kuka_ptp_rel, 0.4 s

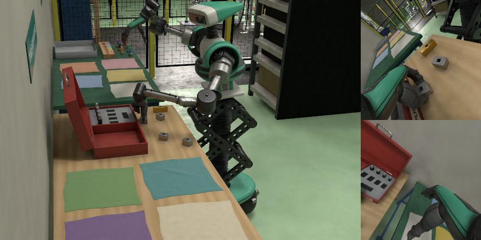R joints 111 29 -62 102 -108 109 -115, 480 -50 375, 0 0 -100, 100 0 0, 96, tips 15 -12 123, 21 106 124, 4 106 125, -13 107 122, -28 104 102. L joints 48 53 -40 93 99 -85 -72, 467 224 28, 0 -1 -100, 14 99 -1, 27, tips 15 -25 125, 24 -67 125, 6 -67 125, -10 -40 66, -21 -39 59. Torso joints 229. Base. Camera 697 2283 951, -19 -89 -41, -98 19 2

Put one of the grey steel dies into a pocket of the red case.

L: GRIP(9.8)
L: SET_thumb({thumb_x 0.9, thumb_y -11.6, thumb_z -4.2})
L: SET_index({index_x -0.1, index_y 6.6, index_z -2.2})
L: SET_middle({middle_x -0.8, middle_y 6.7, middle_z -1.6})
L: SET_ring({ring_x 0.1, ring_y 0.1, ring_z -3.5})
L: SET_little({little_x 1.0, little_y 0.4, little_z -2.7})
